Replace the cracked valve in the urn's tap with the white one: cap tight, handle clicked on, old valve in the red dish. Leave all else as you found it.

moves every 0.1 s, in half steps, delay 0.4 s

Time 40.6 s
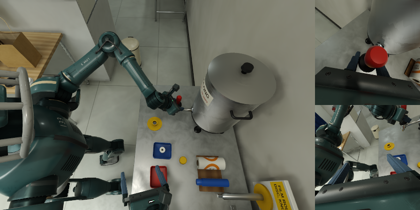C560 R481637263466546582593530521110e459660177 L526671347556574538555501416043e448605380

L492502500499456499500
L496502502499480499500
hold
hold
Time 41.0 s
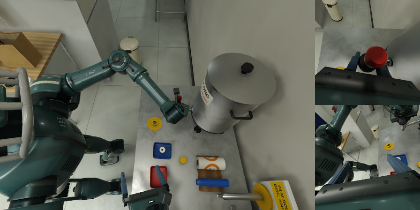C560 R481637263466546582593530521110e459659177 L523670349514574566598501478043e460610360

L500502500499500499514
L500502500499502499500
L500502500499504499500
L501500499499510499500
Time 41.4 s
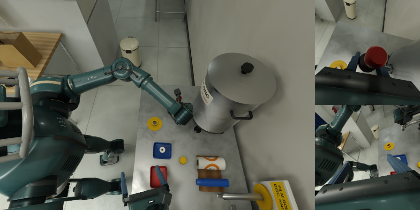C560 R481637263466546582593530521110e459659177 L522670349501574567600501498043e462613355

L504500498499526499500
L508500500500548500500
L513498498500576500500
L515500492500598500500
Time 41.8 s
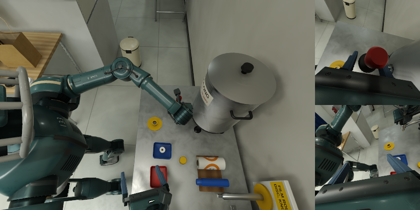C560 R481637263466546582593530521110e459659177 L522671349502574567600501497057e461613356

L515500490499610499500
L514500485499614499500e435484601
L509498481500612500500
L505498480500610500500
